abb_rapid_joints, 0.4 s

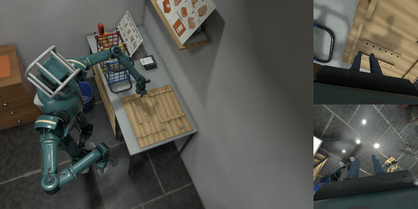R joints 116 70 -117 125 -95 95 -119, 367 -345 366, 3 -27 -96, -16 -95 26, 36. L joints 84 50 -119 78 87 -58 72, 501 368 153, 4 9 -100, 64 -77 -4, 24. Torso joints 498. Base. Camera 537 -702 1854, 6 51 -86, 98 13 14
T_ROB_R: MoveAbsJ [116.3,69.9,-117.1,124.9,-94.7,94.5,-118.5], vmax, fine, tool0;
T_ROB_R: g_MoveTo 36.3;
T_ROB_L: MoveAbsJ [84.5,49.7,-118.8,78.5,86.8,-57.6,71.8], vmax, fine, tool0;
T_ROB_L: g_MoveTo 23.8;
Set_torso [498.2];
Set_base [0.0,0.0,0.0];

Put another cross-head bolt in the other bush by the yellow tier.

T_ROB_R: MoveAbsJ [116.3,69.9,-117.1,125.0,-94.7,94.5,-118.5], vmax, fine, tool0;
T_ROB_L: MoveAbsJ [78.4,40.7,-121.4,80.1,78.8,-49.9,87.1], vmax, fine, tool0;
Set_base [0.0,0.2,0.0];
